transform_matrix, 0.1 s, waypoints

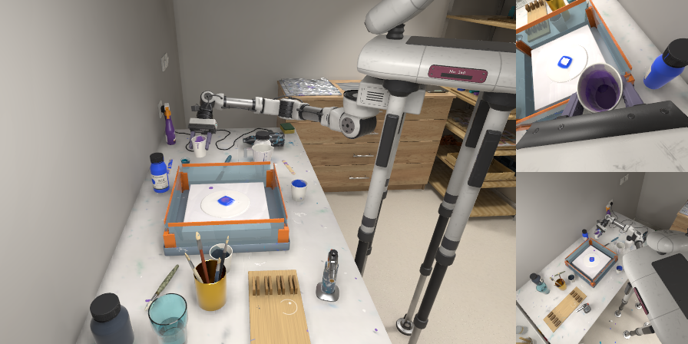R 828 203 194, -26 73 -64, 94 33 -1, 56. Base. Camera 40 1225 797, 39 -78 -50, -89 -45 1
matrix: -0.204 0.945 -0.256 0.828 0.603 0.327 0.727 0.203 0.771 -0.006 -0.637 0.194; gripper: 0.056
base: 0.000 0.000 0.000

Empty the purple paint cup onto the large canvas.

matrix: -0.163 0.965 -0.207 0.850 0.619 0.263 0.740 0.189 0.768 -0.008 -0.640 0.179; gripper: 0.055
base: 0.000 0.000 -0.001
